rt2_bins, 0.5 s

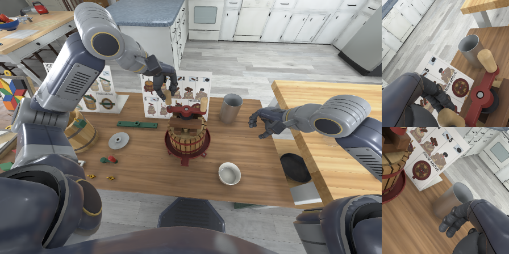R 402 -225 262, 0 0 -100, 93 36 0, 38, tips 15 20 124, 23 73 125, 6 73 126, -10 40 66, -22 39 59. L 452 118 373, 0 -1 -100, -83 56 0, 19, tips 14 -28 124, 24 -61 126, 6 -62 125, -10 -43 56, -22 -42 51. Base. Head 5 54. Camera 106 6 670, 58 5 -81, 9 -100 0

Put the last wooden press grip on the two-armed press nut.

0 128 128 128 128 128 128 155 128 128 128 128 128 128 128 128 128 128 128 128 128 128 128 127 129 127 119 137 128 244 128 128 128 128 128 128 128 128 128 128 128 128 128 128 128 128 128 128 128 128
